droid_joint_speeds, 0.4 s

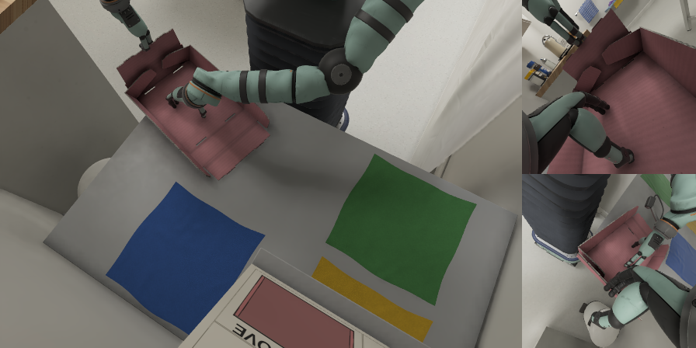R joints 15 65 -17 120 107 -111 0, 332 -349 930, -13 -48 -87, 23 84 -50, 38, tips 13 13 104, 18 65 105, 4 63 105. L joints 53 1 -63 62 76 -57 -13, 401 -165 814, 1 -2 -100, -7 100 -2, 76, tips 13 3 103, 18 -86 105, 3 -85 105. Torso joints 314. Base. Camera 718 282 1598, -30 -21 -93, -51 86 -3

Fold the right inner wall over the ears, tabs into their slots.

[0.09, -0.09, -0.08, 0.00, -0.03, -0.07, 0.11, 0.48, 0.000, 0.000, 0.000, 0.000, 0.000, 0.000, 0.001, 0.006, 0.000, 0.00, -0.01, 0.00, -0.03, 0.01, 0.01, -0.02, 0.23, 0.000, 0.000, 0.000, 0.000, 0.000, 0.000, 0.000, 0.000, 0.000, 0.003, 0.000, 0.000, 0.000]
